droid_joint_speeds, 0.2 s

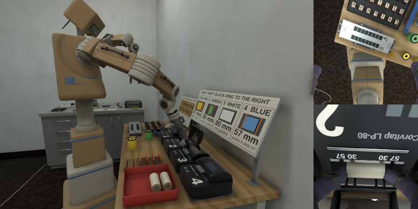R joints 51 64 -76 94 -49 -35 38, 418 -467 50, 38 -16 -91, 38 93 0, 48, tips 0 -33 145, 0 32 146. L joints 132 -12 -108 79 -70 45 -87, 347 -4 363, 0 0 -100, 0 -100 0, 126, tips 0 75 146, 0 -74 147. Torso joints 606. Base. Camera -91 -974 367, 54 83 -16, 84 -55 -1

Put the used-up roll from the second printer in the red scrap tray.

[0.06, 0.05, 0.04, 0.08, -0.13, 0.01, 0.08, 0.74, 0.000, 0.000, 0.000, 0.000, 0.000, 0.000, 0.00, 0.00, 0.00, 0.00, 0.00, 0.00, 0.00, 0.00, 0.000, 0.000, 0.000, 0.000, 0.000, 0.000, 0.000, 0.000, 0.000, 0.00]
